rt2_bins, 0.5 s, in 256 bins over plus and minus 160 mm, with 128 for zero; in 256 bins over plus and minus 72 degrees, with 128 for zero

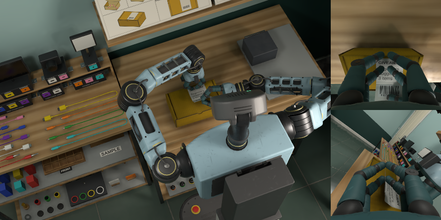R 371 -18 951, 15 98 -14, 77 -3 64, 0, tips 18 -7 130, 19 6 131, -19 5 131, -19 -8 131. L 474 -7 923, 6 1 -100, -4 -100 -1, 5, tips 18 11 131, 19 -11 131, -19 -11 131, -19 11 132. Base. Camera -432 305 2504, 46 -9 -88, -33 -94 -8

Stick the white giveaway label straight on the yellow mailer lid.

0 128 128 128 128 128 128 255 128 128 128 128 128 128 128 128 128 128 128 128 128 126 115 128 128 128 243 128 128 128 128 128 128 128 128 128 128 128 128 128 128 128
